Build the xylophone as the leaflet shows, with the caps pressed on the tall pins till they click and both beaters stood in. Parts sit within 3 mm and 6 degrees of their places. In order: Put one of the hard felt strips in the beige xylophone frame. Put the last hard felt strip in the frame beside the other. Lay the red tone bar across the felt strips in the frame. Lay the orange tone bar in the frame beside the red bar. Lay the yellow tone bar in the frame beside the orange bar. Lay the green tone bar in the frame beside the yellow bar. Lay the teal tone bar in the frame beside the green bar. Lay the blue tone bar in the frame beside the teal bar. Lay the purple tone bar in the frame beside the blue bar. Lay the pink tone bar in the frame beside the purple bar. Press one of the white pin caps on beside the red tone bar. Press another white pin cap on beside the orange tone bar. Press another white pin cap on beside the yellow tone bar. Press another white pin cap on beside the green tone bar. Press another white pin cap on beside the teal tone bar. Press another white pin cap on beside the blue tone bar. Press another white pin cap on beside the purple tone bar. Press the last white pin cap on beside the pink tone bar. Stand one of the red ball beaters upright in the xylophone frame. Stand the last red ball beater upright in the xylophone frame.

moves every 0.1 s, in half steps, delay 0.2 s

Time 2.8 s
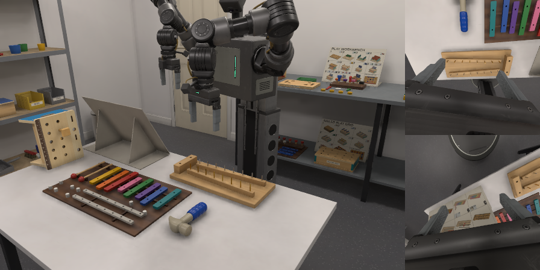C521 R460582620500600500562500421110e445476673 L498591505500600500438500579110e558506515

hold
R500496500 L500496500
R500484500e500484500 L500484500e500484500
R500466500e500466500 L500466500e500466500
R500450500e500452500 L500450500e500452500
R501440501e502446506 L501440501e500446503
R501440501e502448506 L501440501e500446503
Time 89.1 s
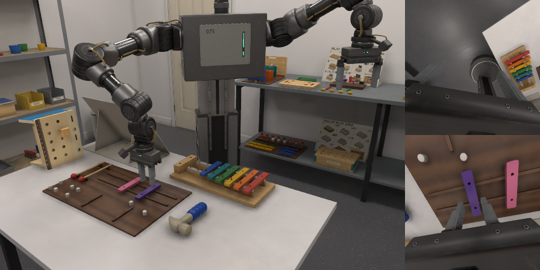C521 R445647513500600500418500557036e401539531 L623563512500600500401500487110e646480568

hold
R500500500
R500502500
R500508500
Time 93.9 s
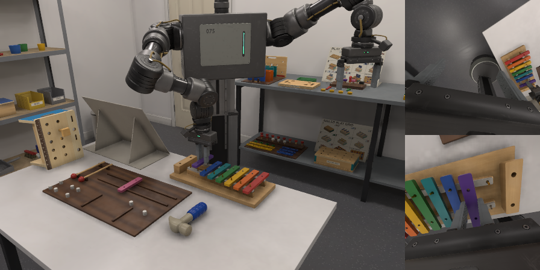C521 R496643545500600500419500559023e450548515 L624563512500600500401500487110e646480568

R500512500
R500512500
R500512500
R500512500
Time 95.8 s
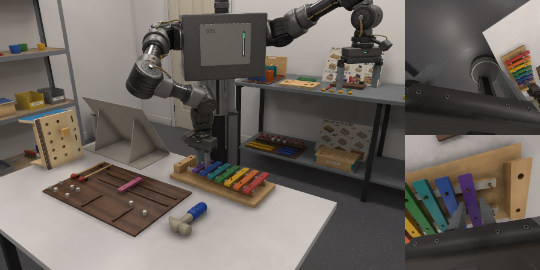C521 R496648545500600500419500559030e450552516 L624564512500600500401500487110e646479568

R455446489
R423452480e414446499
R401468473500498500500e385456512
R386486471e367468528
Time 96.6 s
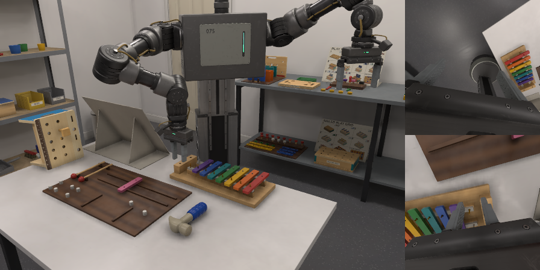C521 R473637539500600500419500559036e423540519 L624563512500600500401500487110e646479568

R380500467500498500500
R381504469e401478578
R383510468500498500500e415482576
R391524471e434494567
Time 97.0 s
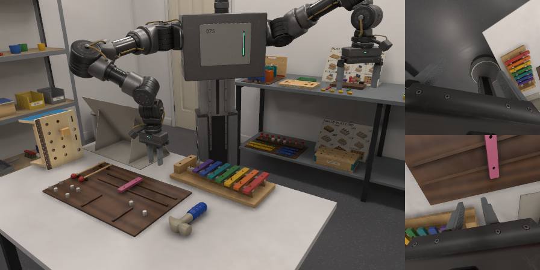C521 R448637532500600500418500557036e398537533 L624563512500600500401500487110e646479568

R406544476e454510551
R434554483499498501500
R464552489
R486536496
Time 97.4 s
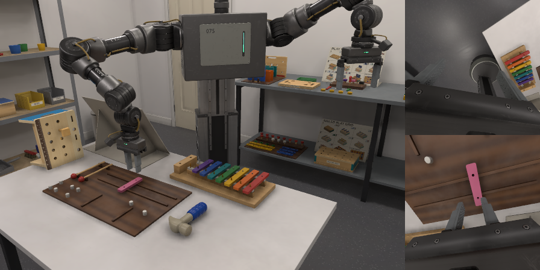C521 R429643527500600500418500557036e384535545 L624563512500600500401500487110e646479568

hold
R500504500
hold
hold
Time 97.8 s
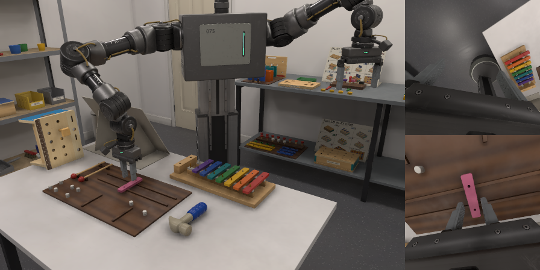C521 R425649526500600500417500556036e384538546 L624564512500600500401500487110e646480568

R500508500
R501518499
R501530499
R500534500
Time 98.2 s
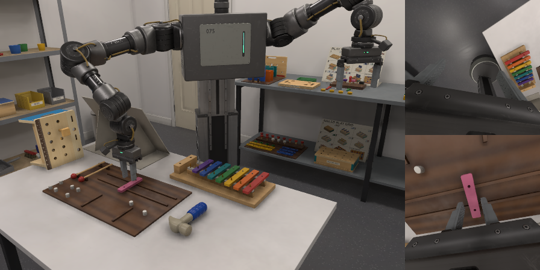C521 R425649526500600500417500556036e384539546 L624563512500600500401500487110e646480568

R499530501
R500522500
hold
R500504500
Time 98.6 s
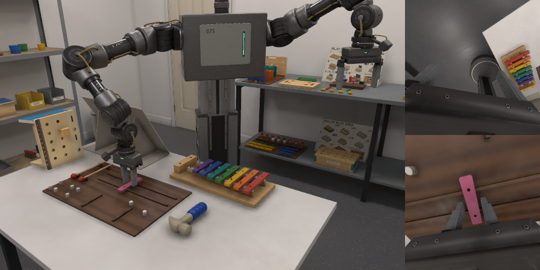C521 R425655526500600500417500556036e386542545 L624564512500600500401500487110e646480568

hold
R499500501500502500464
hold
hold
hold
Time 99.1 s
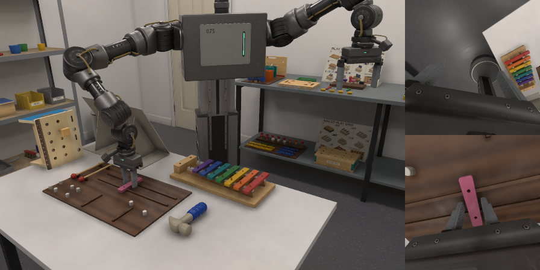C521 R425656526500600500417500556034e386543545 L624563512500600500401500487110e646480568

hold
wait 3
R500482500
R503460500
R510430502
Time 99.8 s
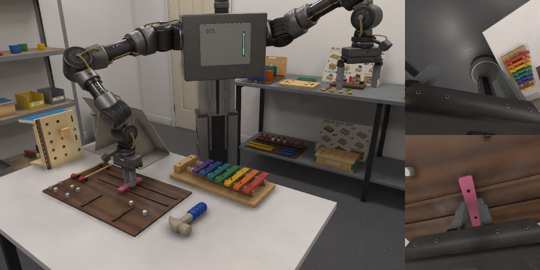C521 R425656526500600500418500557023e386543545 L624563512500600500401500487110e646480568

R522412504e492450500
R550414509
R581432513
R606462520503502500500
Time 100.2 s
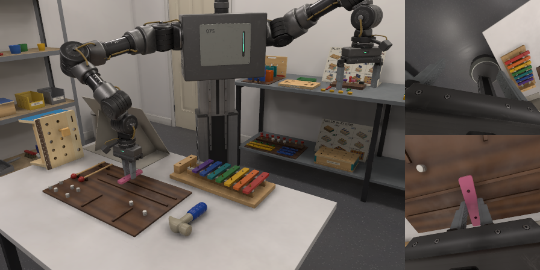C521 R427646526500600499418500557023e383537547 L623563512500600500401500487110e646479568

R618484524
R620498533e598516418
R618500540500502500500e609520421
R613500546e618520428
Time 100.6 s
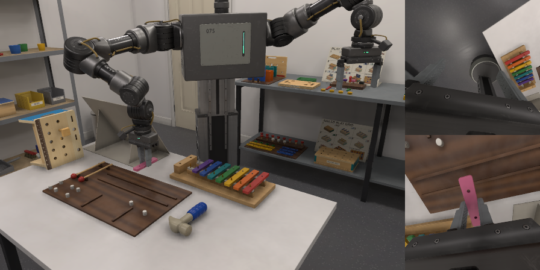C521 R442636529500600500418500557023e393535536 L624563512500600500401500487110e646479568

R613500552e626522434
R611500559
R607502563500502500500
R595506562
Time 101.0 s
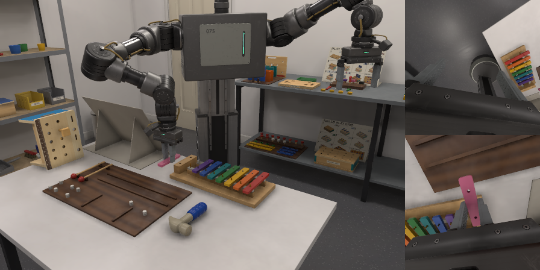C521 R466636538500600500419500558023e415538522 L624563512500600500401500487110e646479568

R579512553
R553520539
R527524519
R508520506
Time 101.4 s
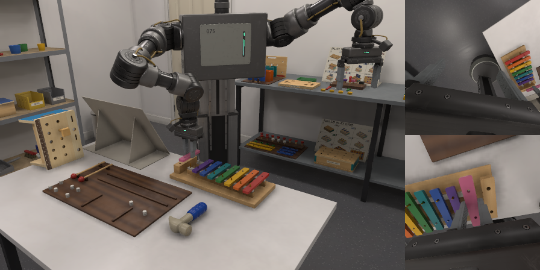C521 R484638549499600500419500559023e440544515 L624564512500600500401500487110e646480568

hold
hold
hold
hold
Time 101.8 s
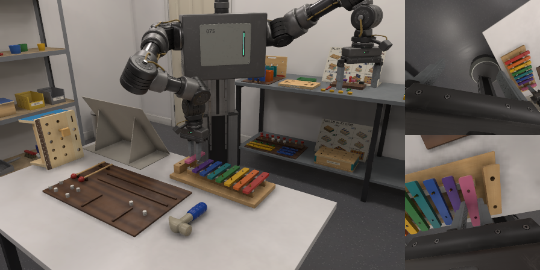C521 R488641551500600500419500559023e446548515 L623563512500600500401500487110e646480568

hold
hold
R497504500
R499508499
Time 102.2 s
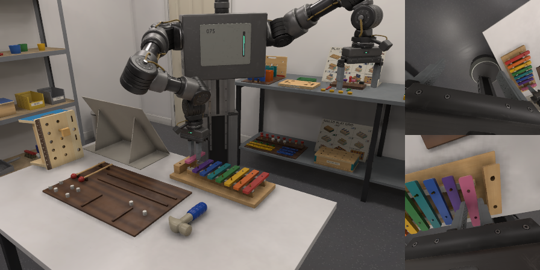C521 R488641551500600500419500559023e446548515 L624564512500600500401500487110e646480568

R500510500
R500512500
R500512500
R500512500
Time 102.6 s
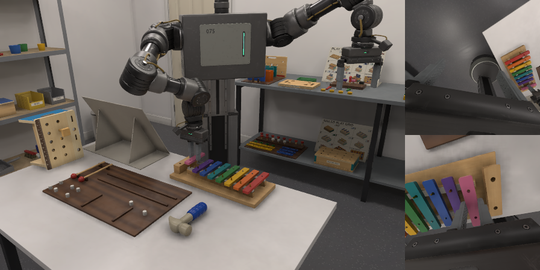C521 R488642551500600500419500559023e445549516 L624563512500600500401500487110e646480568

R500512500
R499512501
R499512501
R500512500
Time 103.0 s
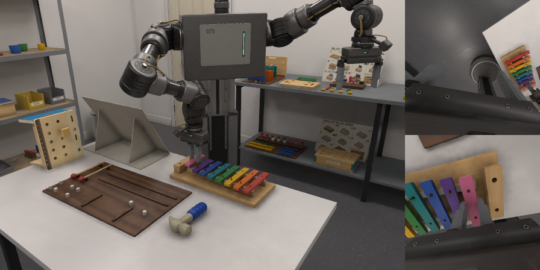C521 R488644551500600500419500559023e445551516 L624564512500600500401500487110e646480568

R500514500
R500512500
R500508500
hold
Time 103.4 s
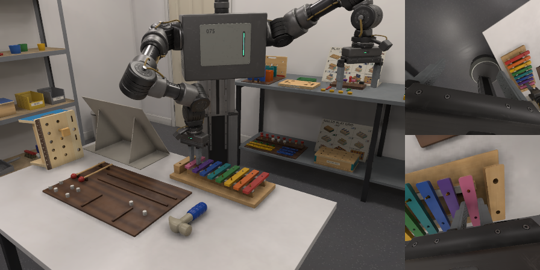C521 R488647551500600500419500559023e444553517 L624563512500600500401500487110e646480568

hold
hold
R499500501500500500510
R499500501500500500507
hold
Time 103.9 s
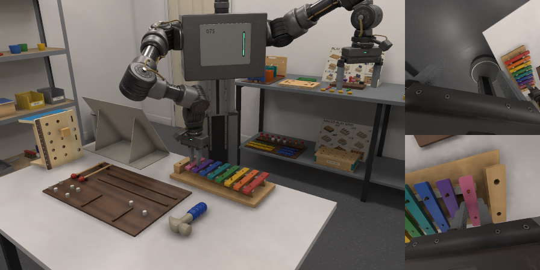C521 R488648551500600500419500559023e444554517 L624564512500600500401500487110e646480568

hold
R500490500
R500474500e506476492
R492456485500500500496e495454488
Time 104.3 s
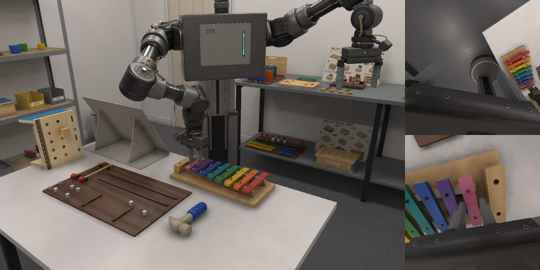C521 R488648551500600500419500559030e444554517 L624563512500600500401500487110e646480568

R480446462e462438488
R461452433e426438499
R449468412e406444509
R441486400
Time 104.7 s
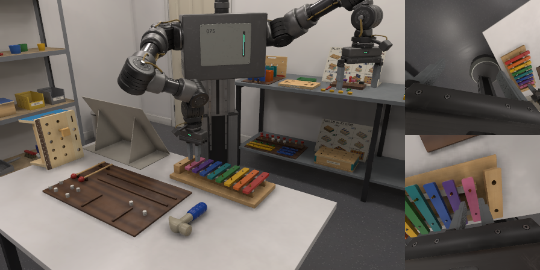C521 R486641549500600500419500559026e442547516 L624564512500600500401500487110e646480568

R438494394
R440498396
R440498393
R441498395
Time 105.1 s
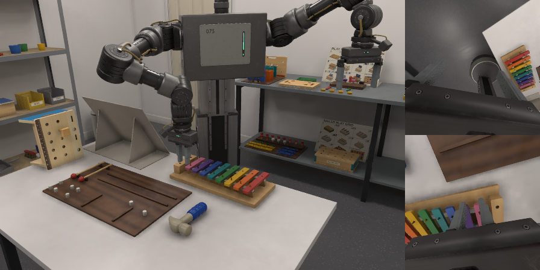C521 R478637533500600500419500559026e425539518 L623563512500600500401500487110e646480568

R440500396
R440500396e478482509
R438500394e490484504
R438504394e496492501
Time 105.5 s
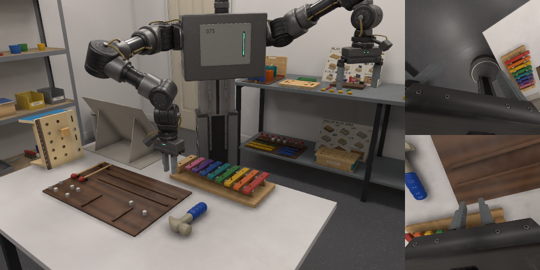C521 R465637511500600500419499559026e415535522 L624563512500600500401500487110e646480568

R441512397e509506495
R446530406e520518493
R456548421e533530489
R469562450
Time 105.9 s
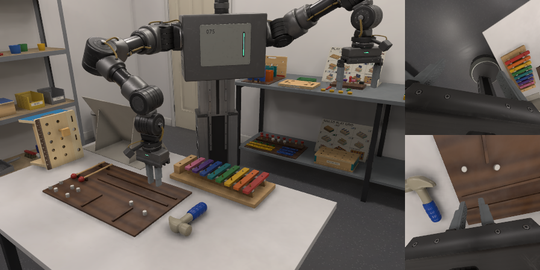C521 R455638494500600500419500559026e414534522 L624564512500600500401500487110e646480568

R485556474
R495538491
hold
hold
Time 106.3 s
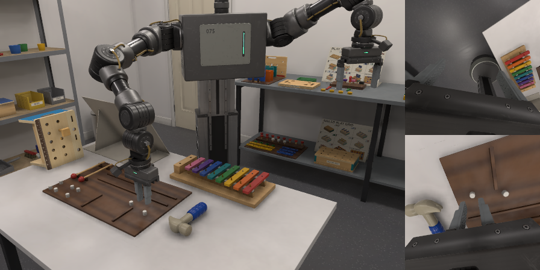C521 R447646480500600500419500559026e420540520 L624564512500600500401500487110e646480568

hold
hold
R500510500
R500518500
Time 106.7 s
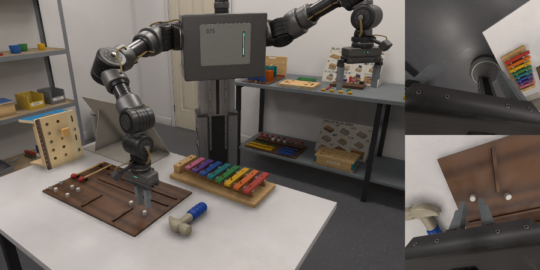C521 R447650480500600500419500559026e421542520 L624563512500600500401500487110e646480568

R500530503
R500534500
R500532500
R500524500
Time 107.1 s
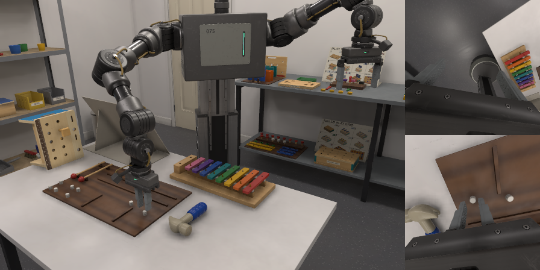C521 R447653480500600500419500559026e422544520 L624563512500600500401500487110e646480568

hold
hold
hold
R500500500500500500474
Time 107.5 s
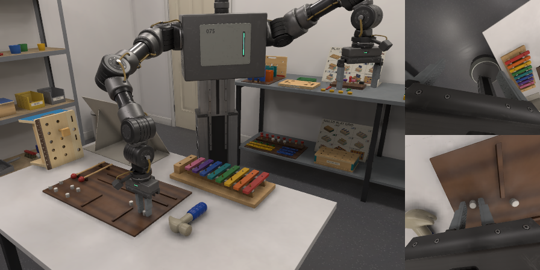C521 R447658480500600500419500559026e423548520 L624564512500600500401500487110e646480568

hold
hold
hold
hold
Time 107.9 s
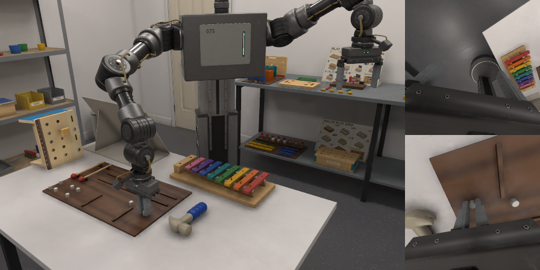C521 R447658480500600500419500559013e424548520 L624563512500600500401500487110e646480568

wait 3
R501482501
R501460501
R513430502
R527412506
R556412512
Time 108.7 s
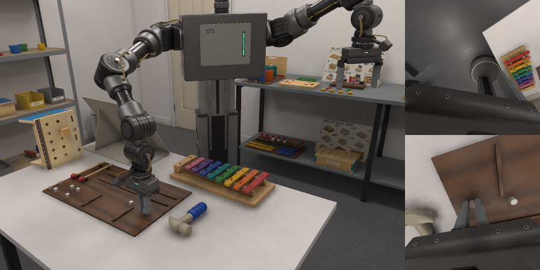C521 R447656480500600500419500559013e422546521 L624564512500600500401500487110e646480568

R582426520e522450486
R606456523
R616478525
R623494527
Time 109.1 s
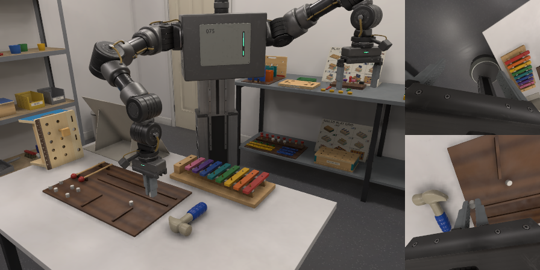C521 R456639482500600499419500559013e421536519 L623563512500600500401500487110e646479568

R622498528
R622500528
R622500528e592506486
R622500528
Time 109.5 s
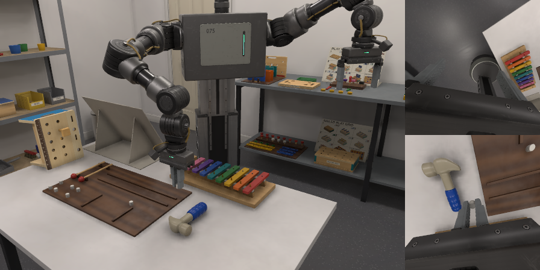C521 R478637487499600500419500559013e434535515 L624564512500600500401500487110e646479568

R620500527
R620500527
R622500528
R622500528
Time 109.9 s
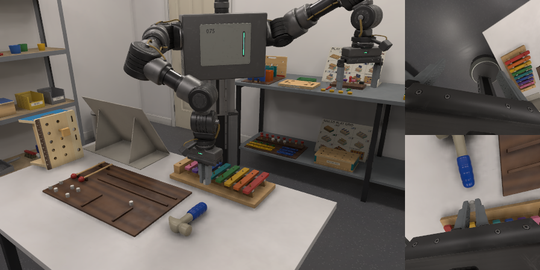C521 R501636492499600500419500559013e452537513 L624564512500600500401500487110e646479568

R619502528499500499500
R609508526
R595514523
R564520515
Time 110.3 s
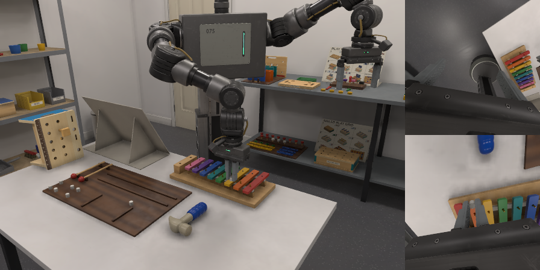C521 R523637497500600500419500559013e472540515 L624563512500600500401500487110e646479568

R536522508
R510518502
hold
hold
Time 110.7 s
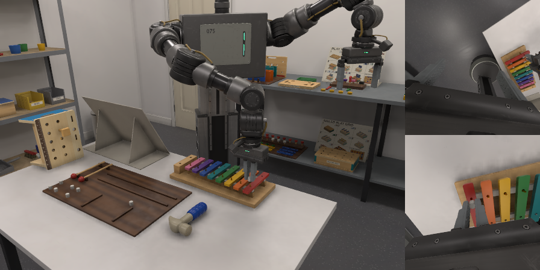C521 R537640501500600500419500559013e486544519 L624564512500600500401500487110e646479568

hold
hold
R500500500
R500502500
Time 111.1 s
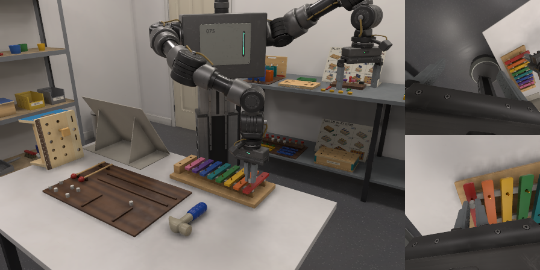C521 R537641501500600500419500559013e486544519 L624563512500600500401500487110e646479568

R499506499
R500508500
R500510500
R501510501
R500510500
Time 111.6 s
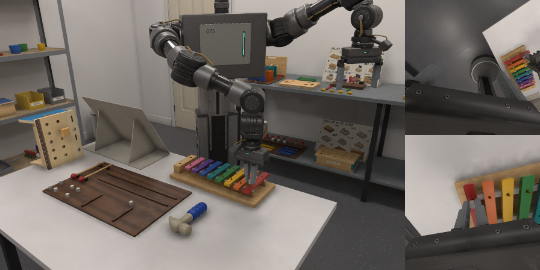C521 R537642501500600500419500559013e487545519 L624564512500600500401500487110e646479568

R500510500
R500510500
R500510500
R500510500
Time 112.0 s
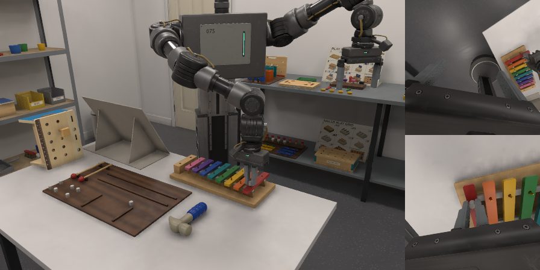C521 R537644501500600500419500559013e487546520 L624564512500600500401500487110e646479568

R500514500
R500516500
R500500500
hold
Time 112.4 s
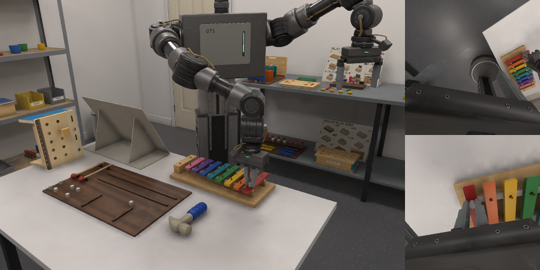C521 R537645500500600499419500559013e488547520 L624563512500600500401500487110e646479568

hold
hold
hold
hold
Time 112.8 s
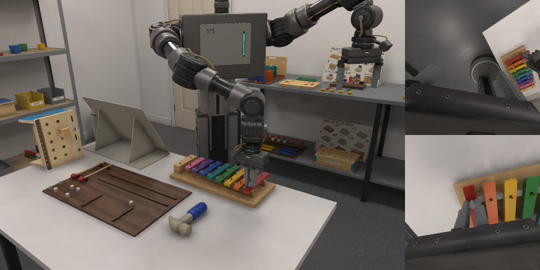C521 R537645500500600500419500559013e487547520 L624564512500600500401500487110e646480568

R501498501
R501496501
hold
hold
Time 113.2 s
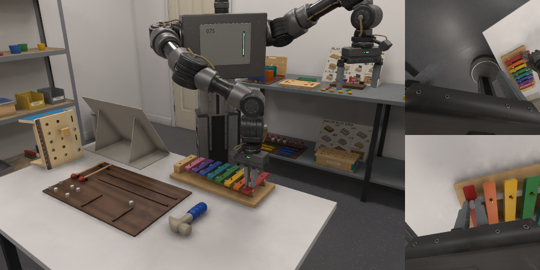C521 R537645500500600499419500559013e487547520 L624563512500600500401500487110e646479568

hold
R499498501
hold
hold
hold
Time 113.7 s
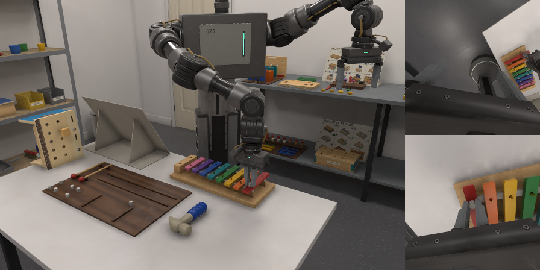C521 R537645500500600499419500559013e487547520 L624564512500600500401500487110e646479568

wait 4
R500500500500500500511
hold
hold
hold
R499494501
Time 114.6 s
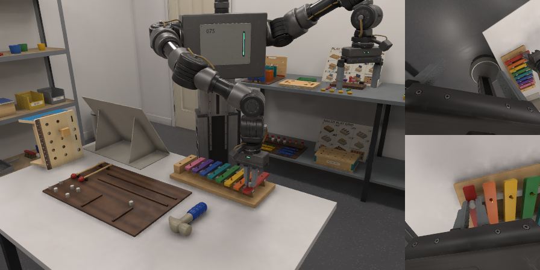C521 R537645500500600500419500559022e487547520 L624563512500600500401500487110e646479568

R497478500
R486460499
R451460499500498500500
R409470498501496501503
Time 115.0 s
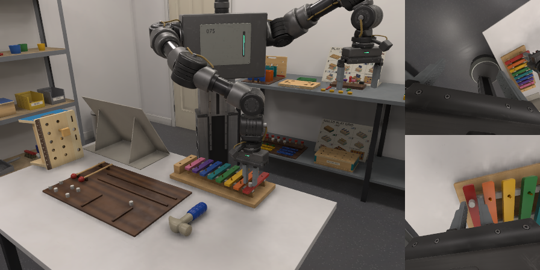C521 R537643500500600499419500559024e487546520 L624564512500600500401500487110e646480568

R381484493501494501500
R370492492501492499500
R369498494501490499500
R370498495500490500500e376482496
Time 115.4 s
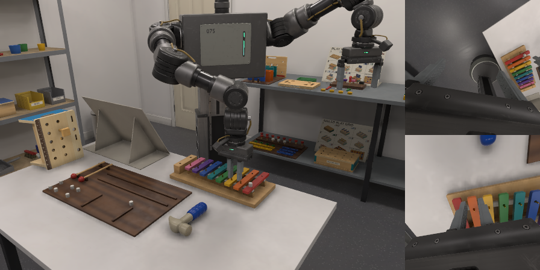C521 R521637500499600499418500557024e472541515 L624564512500600500401500487110e646480568

R370500495501490501500e387478502
R370500495501490501500e388482509
R370500495500490500500e384488517
R370500492500490500500e385484524
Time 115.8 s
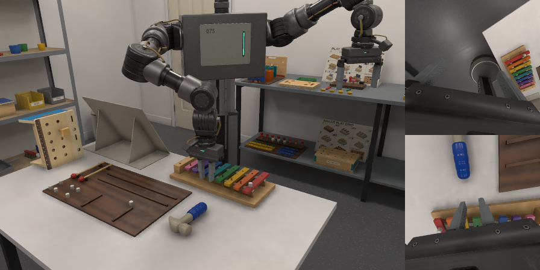C521 R496637498500600500414500551027e448538513 L624564512500600500401500487110e646479568

R369500494500490500500
R371500494501490501500
R370500495500490500500
R371500494500490500500
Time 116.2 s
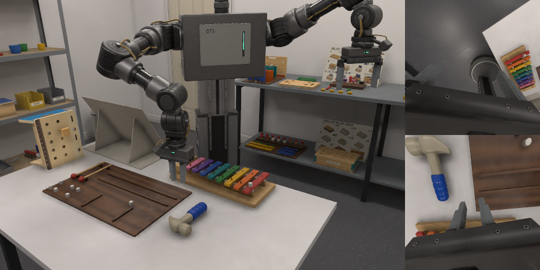C521 R472637497500600500411500545027e427536517 L623563512500600500401500487110e646479568

R369506494500490500500
R376518493500492500500
R388542495500492500500e449510532
R414558496500494500500e470522524
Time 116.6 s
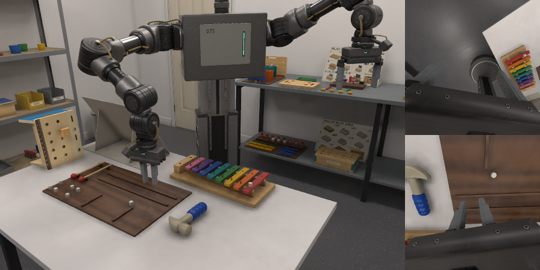C521 R447638496500600500408500539027e409534525 L624563512500600500401500487110e646480568

R449558497
R477546499
R497528500
R500510500
